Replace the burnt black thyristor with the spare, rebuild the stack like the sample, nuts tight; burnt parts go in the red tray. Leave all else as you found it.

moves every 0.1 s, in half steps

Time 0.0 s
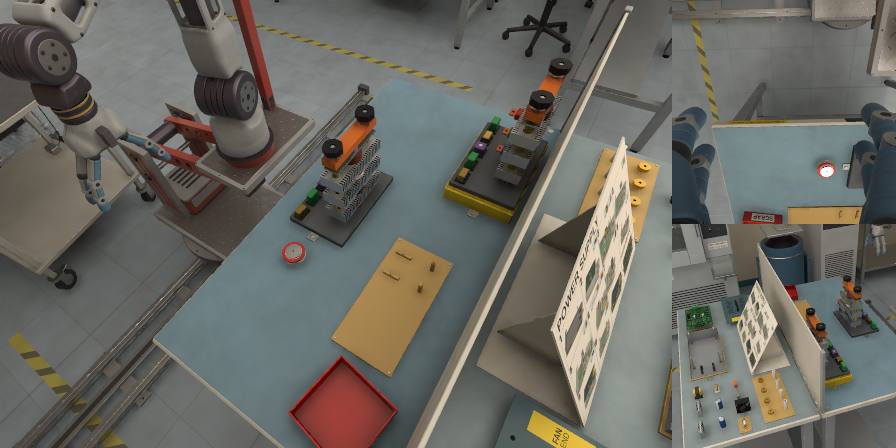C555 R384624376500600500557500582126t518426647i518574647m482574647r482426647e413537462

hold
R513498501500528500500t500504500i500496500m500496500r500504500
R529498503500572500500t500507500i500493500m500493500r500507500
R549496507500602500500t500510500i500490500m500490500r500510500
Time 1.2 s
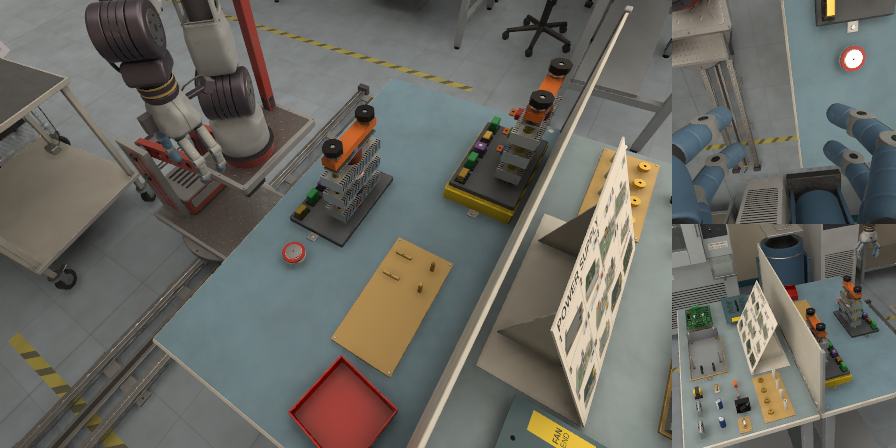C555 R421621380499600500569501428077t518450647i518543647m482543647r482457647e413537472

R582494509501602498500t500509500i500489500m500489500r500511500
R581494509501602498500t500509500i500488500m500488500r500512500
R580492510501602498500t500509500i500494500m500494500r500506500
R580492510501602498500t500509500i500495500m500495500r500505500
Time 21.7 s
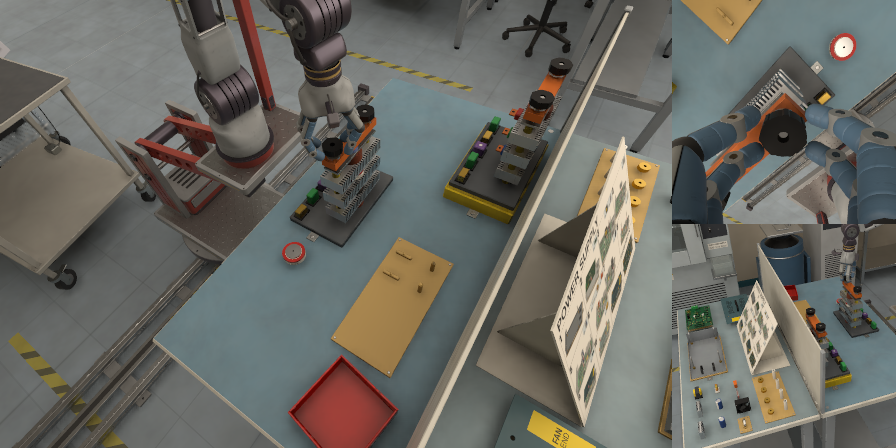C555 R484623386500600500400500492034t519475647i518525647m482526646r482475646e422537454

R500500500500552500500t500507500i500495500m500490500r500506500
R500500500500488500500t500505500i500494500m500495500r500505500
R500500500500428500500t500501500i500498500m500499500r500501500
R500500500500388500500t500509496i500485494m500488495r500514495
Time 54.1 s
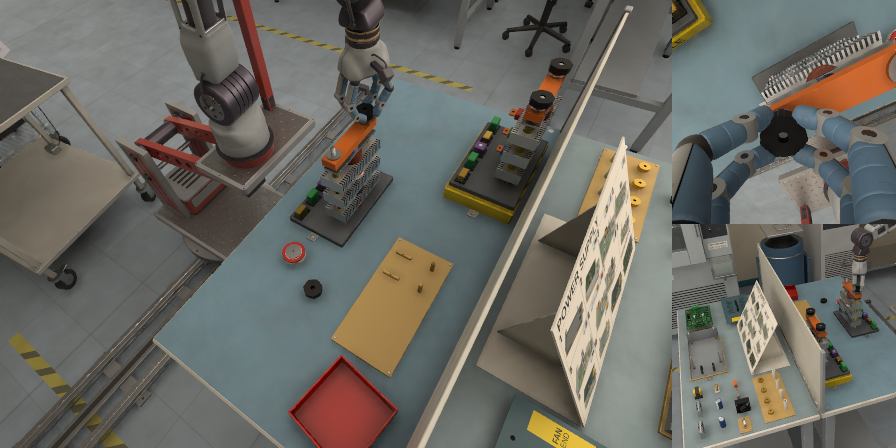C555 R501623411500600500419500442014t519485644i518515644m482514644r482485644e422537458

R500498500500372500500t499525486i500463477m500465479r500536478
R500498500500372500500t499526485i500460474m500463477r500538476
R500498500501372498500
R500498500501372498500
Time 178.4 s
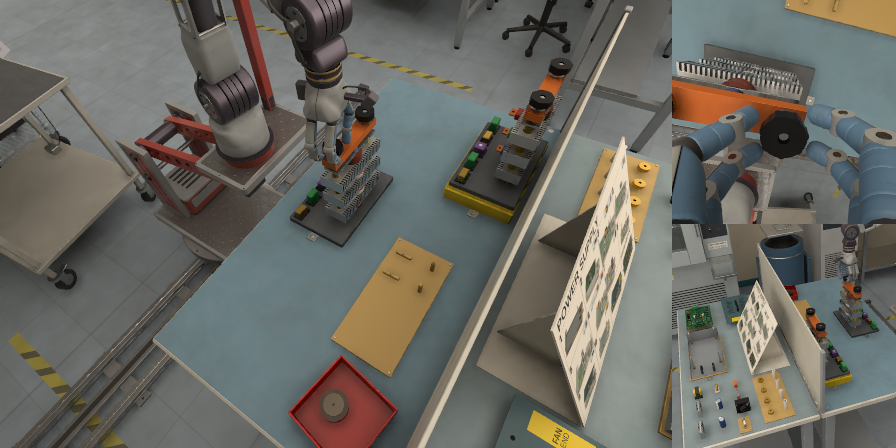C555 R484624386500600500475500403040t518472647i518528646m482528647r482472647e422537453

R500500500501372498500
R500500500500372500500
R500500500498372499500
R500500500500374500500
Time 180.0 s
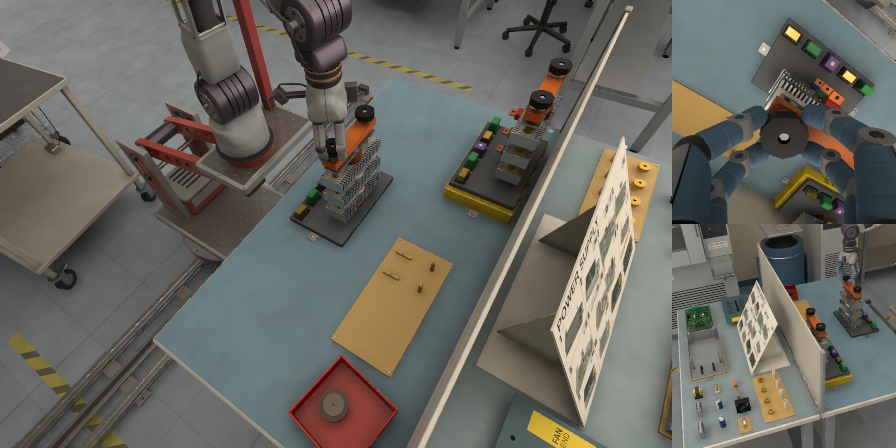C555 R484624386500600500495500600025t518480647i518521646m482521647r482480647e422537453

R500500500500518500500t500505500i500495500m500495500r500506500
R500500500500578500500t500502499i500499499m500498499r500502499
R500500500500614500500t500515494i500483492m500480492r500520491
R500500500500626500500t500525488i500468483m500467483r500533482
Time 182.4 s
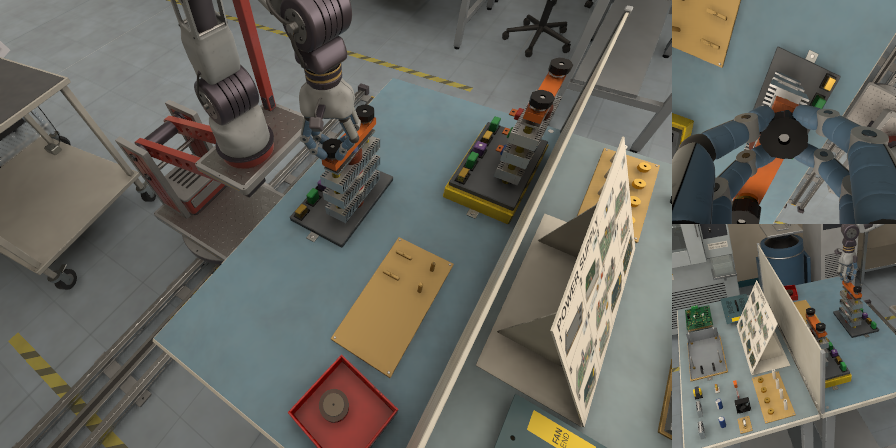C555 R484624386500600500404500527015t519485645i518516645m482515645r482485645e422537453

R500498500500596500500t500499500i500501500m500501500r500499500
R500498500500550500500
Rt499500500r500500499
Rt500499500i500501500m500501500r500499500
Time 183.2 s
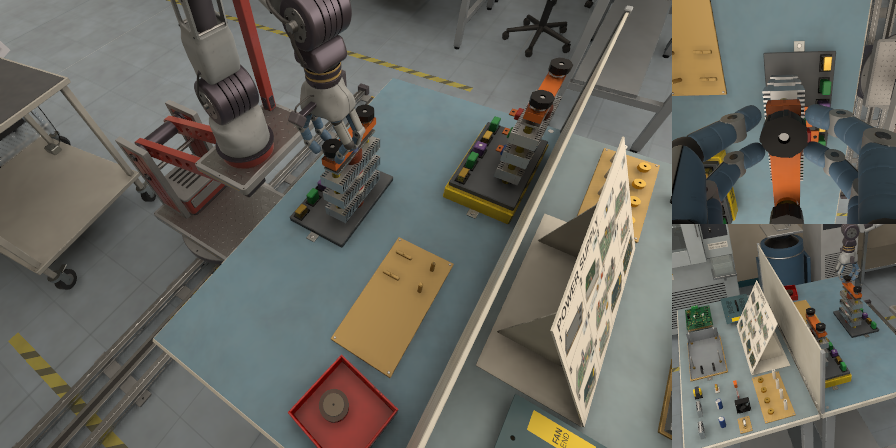C555 R484624386500600500417500556039t519472646i518528645m482527646r482472646e422537454

R500500500500450500500i500502501m500502501
R500500500500404500500
R500500500500378500500r500501500
R500500500500374500500
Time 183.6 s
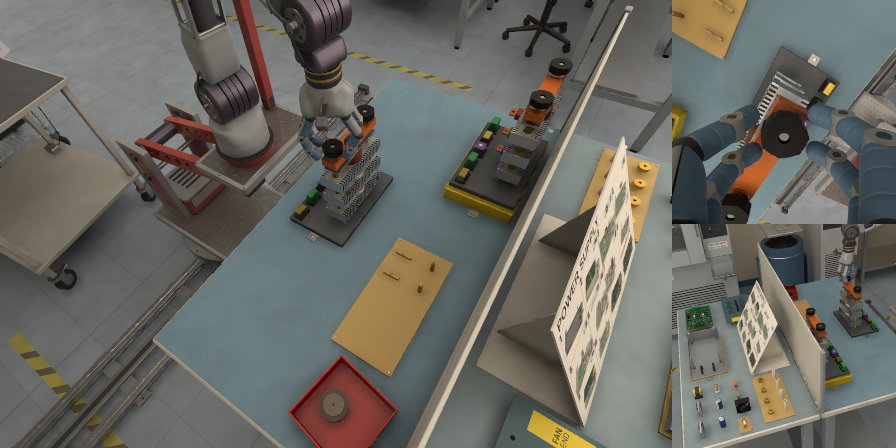C555 R484624386500600500400500494040t519472647i518528646m482528647r482472647e422537453

R500500500498372499500
R500500500498372499500
R500500500500372500500
R500502500500372500500
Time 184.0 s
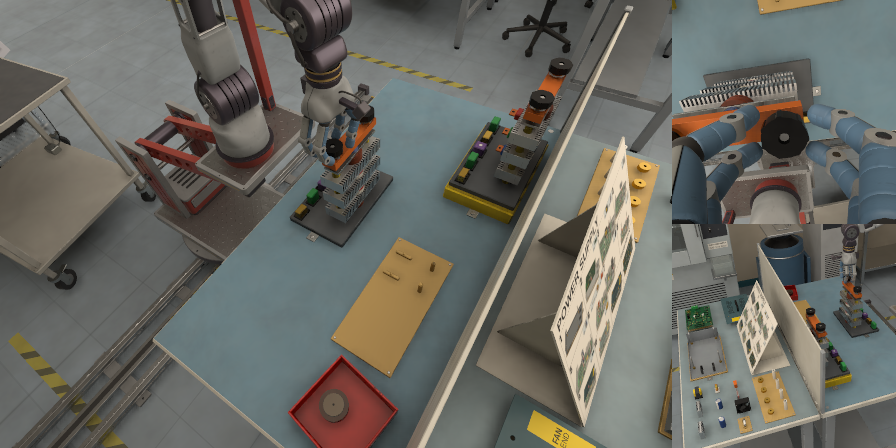C555 R484624386500600500443500418040t519472647i518528646m482528647r482472647e422537454

R500500500500372500500
R500500500500372500500
R500500500500372500500
R500500500500374500500
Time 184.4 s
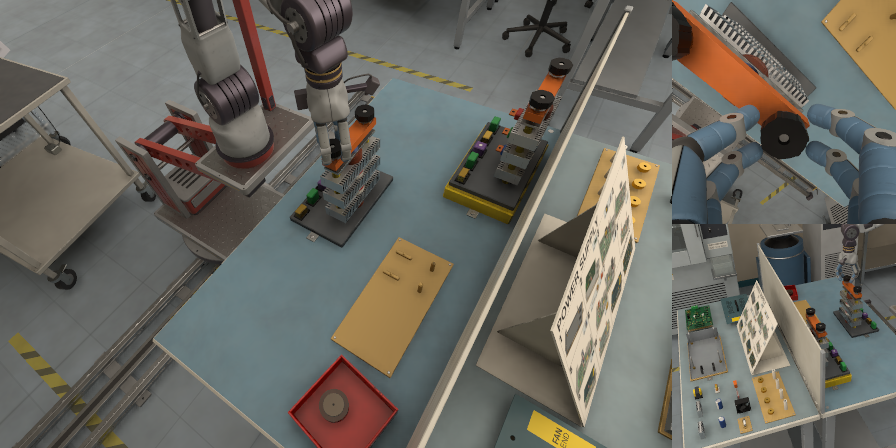C555 R484624386500600500528500404040t519472647i518528646m482528647r482472647e422537453

R500500500500374500500
R500500500500372500500
R500500500500372500500
R500500500500372500500
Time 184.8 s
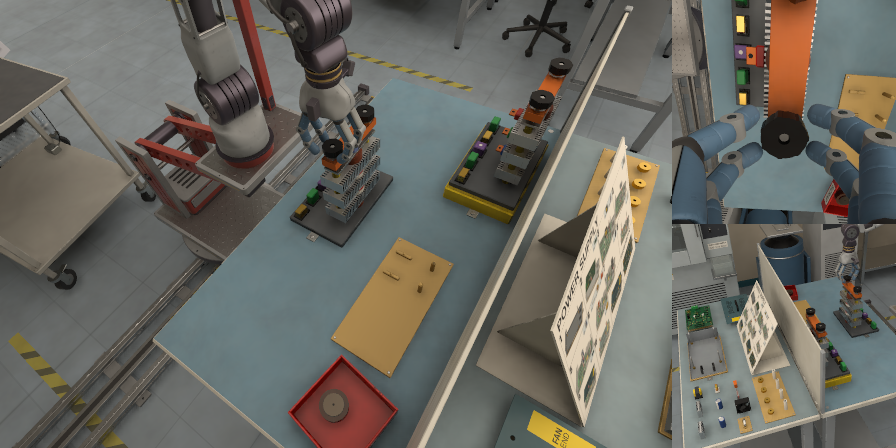C555 R484624386500600500593500462040t519472647i518528646m482528647r482472647e422537453

R500500500500372500500
R500500500500372500500t500503500i500499500m500498500r500502500
R500500500500372500500t500506500i500495500m500495500r500505500
R500500500500382500500t500509500i500492500m500491500r500508500
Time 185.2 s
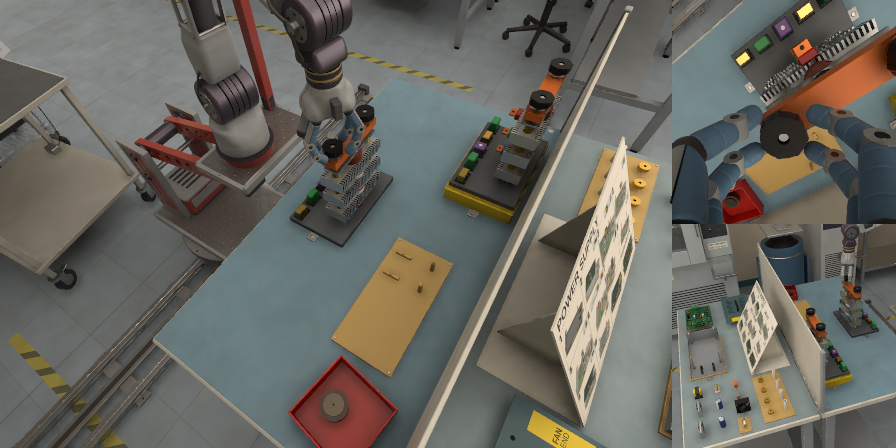C555 R484624386500600500587500549034t519476647i518526646m482525647r482475647e422537453

R500500500500422500500t500506500i500489500m500489500r500511500
R500500500500476500500t500506500i500490500m500495500r500505500
R500500500500542500500t500505500i500495500m500495500r500505500
R500500500500590500500t500507498i500492497m500490497r500510497
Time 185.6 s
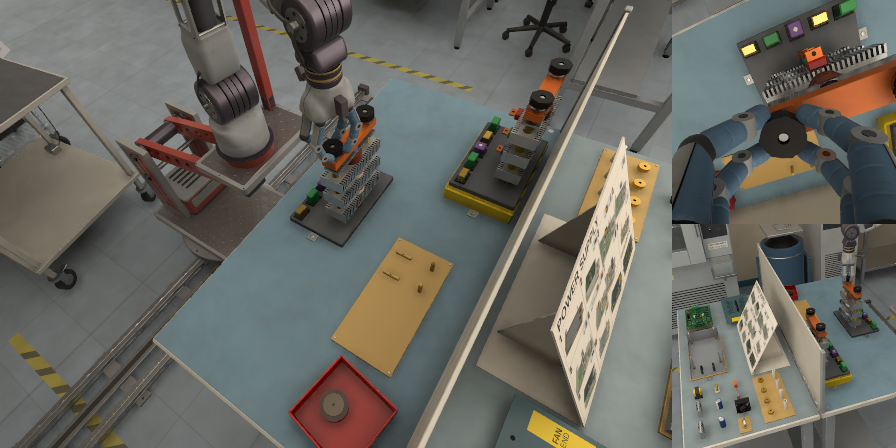C555 R484624386500600500586500551020t519482648i518518647m482519647r482481647e422537453

R500500500500614500500t500520491i500474487m500471486r500528487
R500500500500620500500t500523488i500469483m500467482r500532483
R500498500500620500500i500471485r500529484
R500498500500620500500t499521489m500469483r500529485
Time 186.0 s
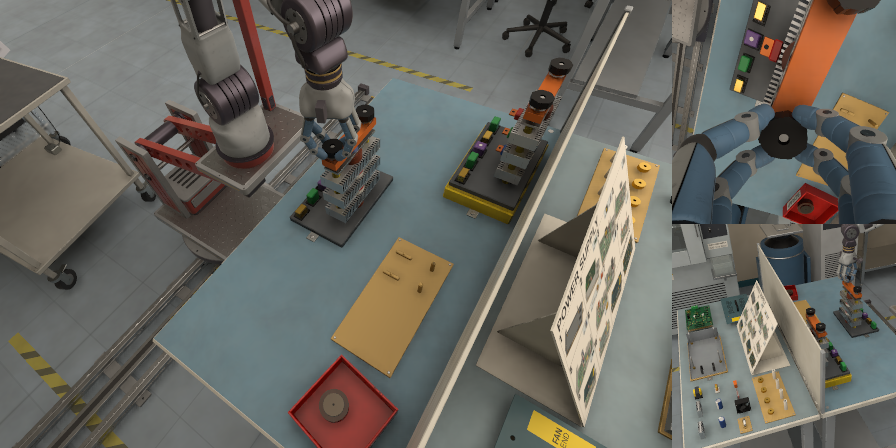C555 R484625386500600500596500471014t520485646i518515645m482515646r482485645e422537453

R500496500500620500500t498519491i500474487m500471485r500526487
R500496500500620500500t498520490i500473486m500470484r500527486
R500496500500620500500t498522489i500470484m500467482r500530484
R500496500500620500500t499520490i500473486m500470484r500527486
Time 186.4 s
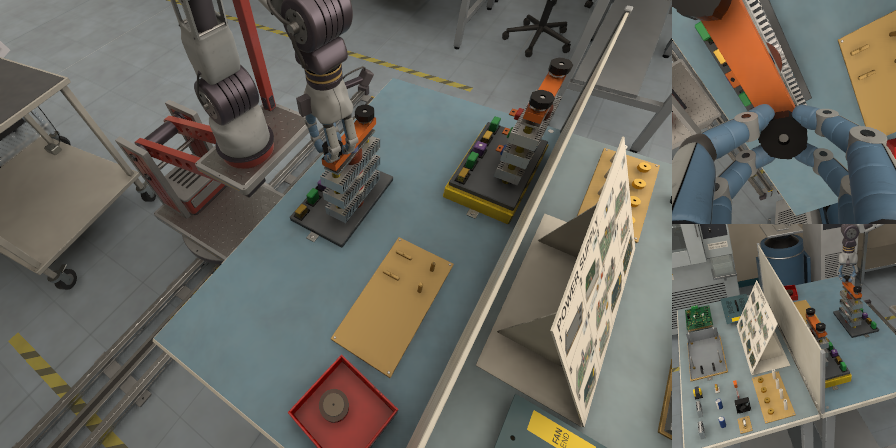C555 R484625386500600500542500409014t520485646i518515645m482515646r482486645e422537453

R500496500500622500500t499518491i500475488m500472486r500525488
R500496500500622500500t499519490i500473486m500471484r500527486
R500496500500620500500t498517492i500476489m500474487r500524489
R500496500500620500500t498520490i500473486m500470484r500527486
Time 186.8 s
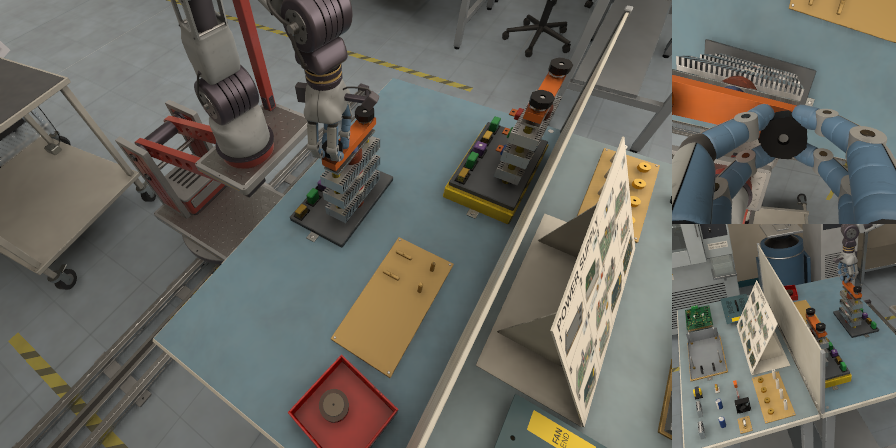C555 R484625386500600500460500409014t520485646i518515645m482515646r482485645e422537453

R500496500500620500500t498519491i500475487m500472485r500525487
R500496500500620500500t499517492i500478489m500475487r500523489
R500496500500620500500t499516493i501479491m501476489r501521491
R500496500500620500500
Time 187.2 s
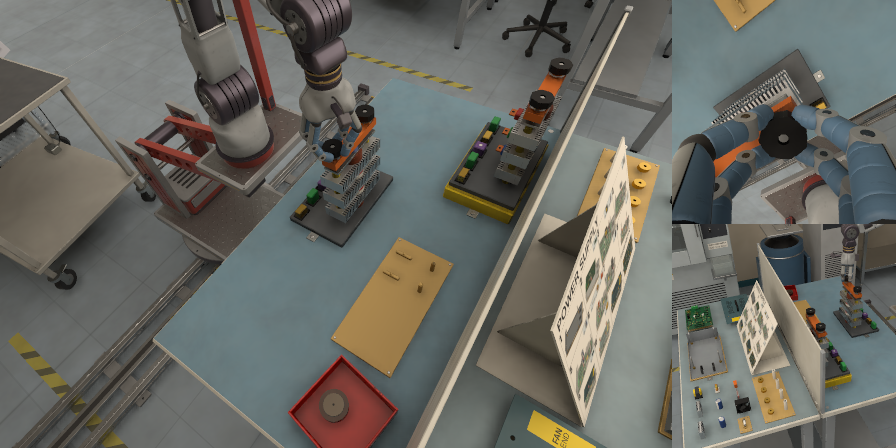C555 R484625386500600500405500469014t519484646i518515645m482516646r482485645e422537453

R500496500500620500500t499519491i501475488m501472486r501525488
R500496500500614500500t499522489i501473486m501468482r501528485
R502496501500578500500t499524488i500470483m500465481r500531482
R501496496t498523489i500468483m500474485r500527484
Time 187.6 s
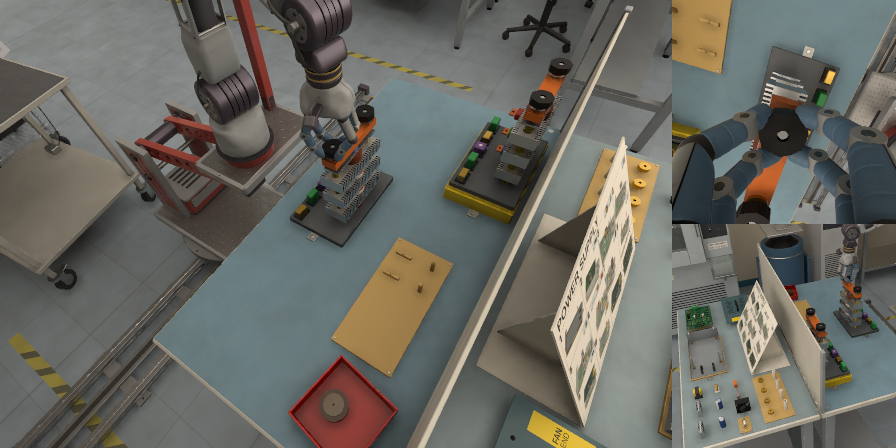C555 R484625387500600500404500529017t520484646i518516646m482510644r482491645e422537454

Rt498523489i500469484m500476487r500522487
Rt498522490i500470485m500477488r500520488
Rt499517493i500477490m500483492r500515492
Rt500506498i500492497m500494498r500505497
Rt500500499i500500501m500499500r500499500
Rt500500499i500501500m500501500
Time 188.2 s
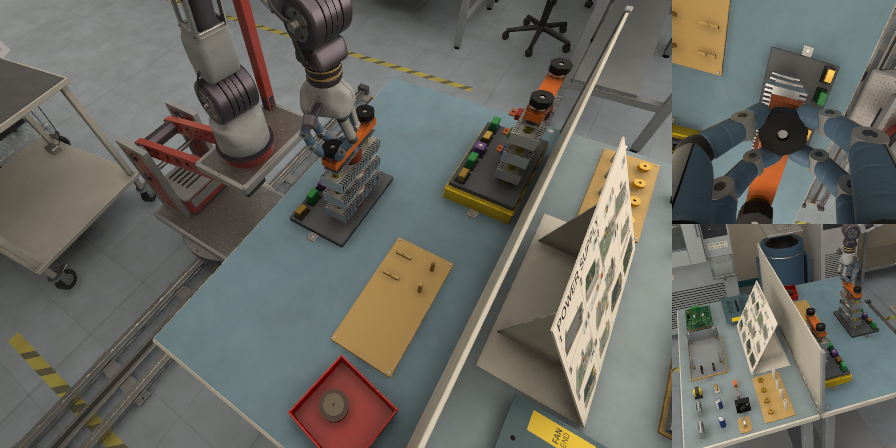C555 R484625387500600500405500531021t521481646i518518647m482511645r482491645e422537454

Rt499500500r500499500
Rt499500500i500500499m500501499r500498499
Rt499498500i500501499m500502499r500495499
Rt499494500i500505499m500509500r500487500
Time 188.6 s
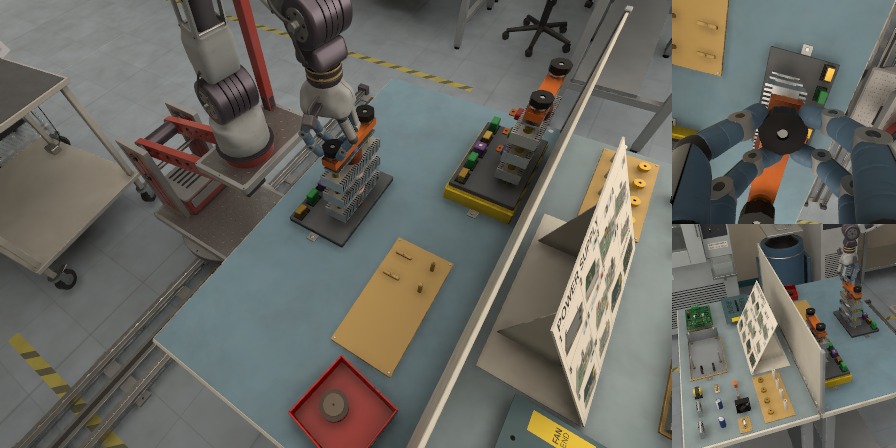C555 R484625387500600500405500532025t520479646i518520646m482513644r482491644e422537454

Rt498493500i500506500m500512502r500481501
Rt498493500i500507500m500510502r500479502
R498496495t499498500i500503501m500505502r500484502
R500484500t500497500i500504500m500505501r500494501
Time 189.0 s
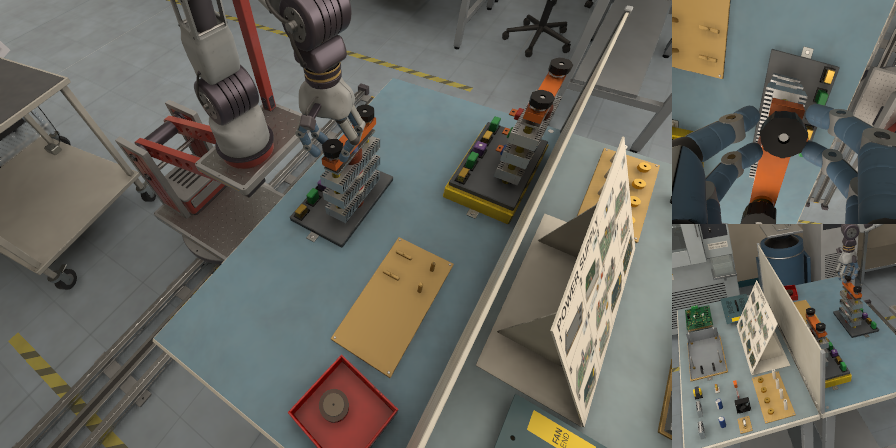C555 R484624386500600500406500533038t518473646i518527646m482524646r482471646e422537453

R497464501t500495500i500506500m500508500r500496500
R490440509t500491500i500509500m500511500r500495500
R477426514t500489500i500511500m500512500r500492500
R459424527t500489500i500512500m500512500r500490500
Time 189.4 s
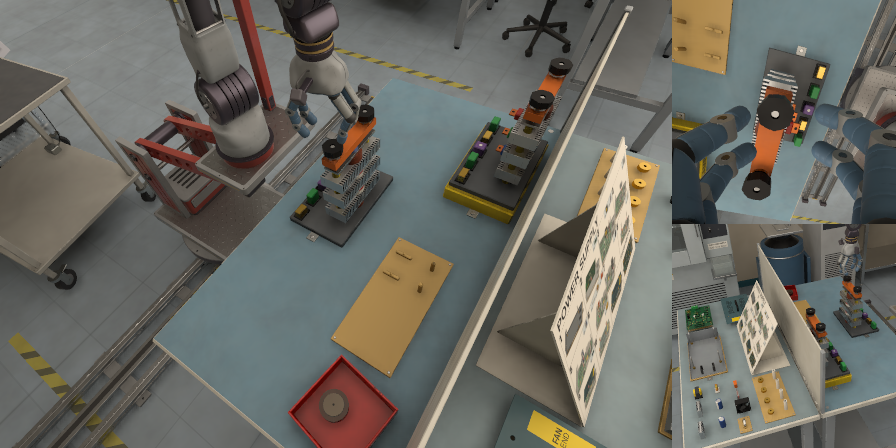C555 R481611388500600500405500533057t519463646i518536646m482535646r482465646e419537457

R448434533t500490500i500511500m500511500r500490500
R450450534t500494500i500507500
R462468526t500498500
R479484515i500501500r500498500
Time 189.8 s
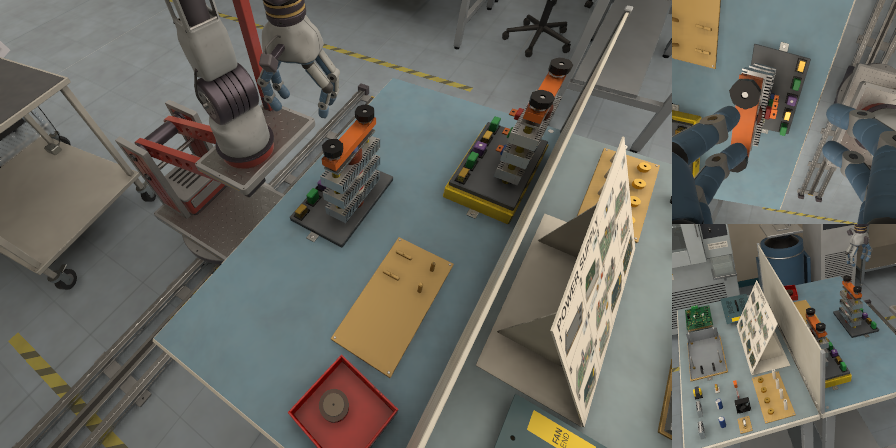C555 R472602395500600500405501533073t519456646i518544646m482544646r482457646e411537466

hold
hold
hold
hold
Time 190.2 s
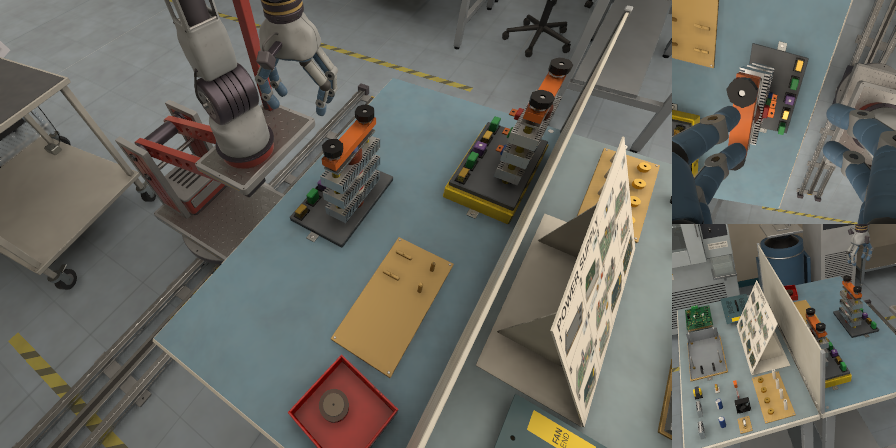C555 R471602395500600500405500533073t519456646i518544646m482544646r482456646e410537466

hold
hold
hold
hold
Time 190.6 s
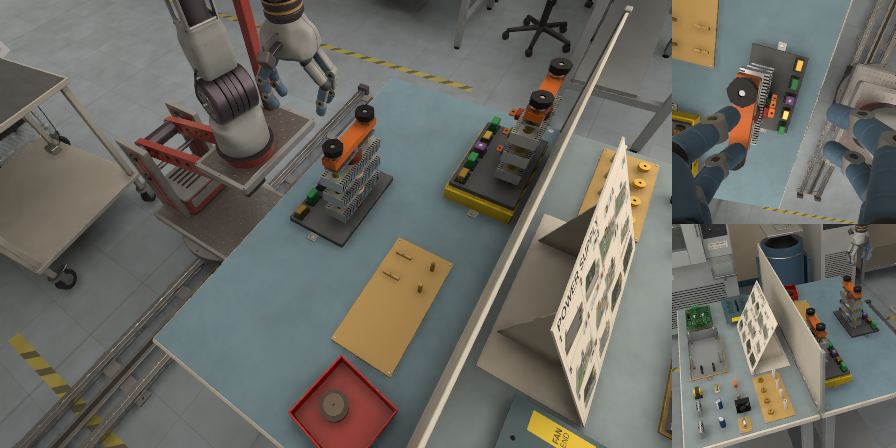C555 R471602395500600500405500533073t519456646i518544646m482544646r482456646e410537466

done
